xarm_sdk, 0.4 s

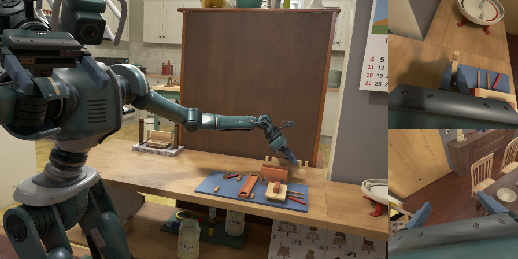R 325 -408 1271, 80 -34 -50, -40 -91 -2, 110. L 653 565 910, 70 1 -72, 2 -100 0, 11. Base. Camera 686 -831 1324, -32 92 -22, 94 34 5
right.set_servo_cartesian([325.3, -407.8, 1271.4, -177.8, -60.2, -25.8])
right.set_gripper_position(850)
left.set_servo_cartesian([652.9, 565.0, 909.5, -179.9, -44.2, 0.9])
left.set_gripper_position(89)
base.move(0.0, 0.0, 0.0)

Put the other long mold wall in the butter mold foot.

right.set_servo_cartesian([325.1, -407.8, 1271.4, -177.8, -60.2, -25.8])
left.set_servo_cartesian([590.9, 578.9, 959.7, -180.0, -44.2, 0.9])
left.set_gripper_position(2)
base.move(0.0, -0.1, 0.0)
